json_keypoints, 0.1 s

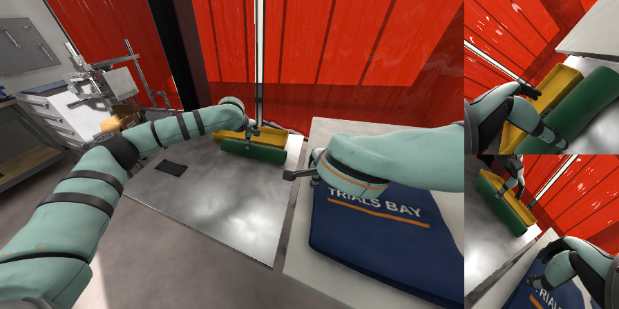R 543 -29 119, 13 1 -99, 99 4 13, 35, tips 13 16 104, 18 63 105, 3 63 105. L 710 182 83, 12 -1 -99, -99 9 -12, 81, tips 15 9 104, 18 -90 104, 4 -90 105. Base. Camera 235 36 437, 68 34 -65, 36 -93 -11
{"right": {"points": [526.7, -29.8, 238.1, 515.5, -29.6, 115.5, 569.8, -27.6, 122.9], "thumb": [13.0, 15.7, 104.5], "index": [17.6, 63.1, 105.1], "middle": [3.3, 63.3, 105.0]}, "left": {"points": [695.3, 183.2, 202.3, 660.4, 186.5, 77.0, 759.7, 177.1, 89.5], "thumb": [15.3, 8.9, 103.8], "index": [18.0, -89.9, 103.9], "middle": [3.9, -89.8, 104.8]}, "base": [0.0, 0.0, 0.000]}

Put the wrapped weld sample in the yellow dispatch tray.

{"right": {"points": [526.6, -29.8, 238.1, 515.6, -29.7, 115.5, 569.7, -27.7, 122.8], "thumb": [12.9, 15.4, 104.5], "index": [17.4, 63.9, 105.1], "middle": [3.7, 63.9, 104.9]}, "left": {"points": [694.3, 183.8, 191.5, 664.8, 186.7, 66.9, 753.3, 178.3, 78.0], "thumb": [12.3, -2.1, 104.8], "index": [18.0, -80.9, 105.9], "middle": [3.9, -80.8, 105.8]}, "base": [0.2, 0.0, 0.000]}
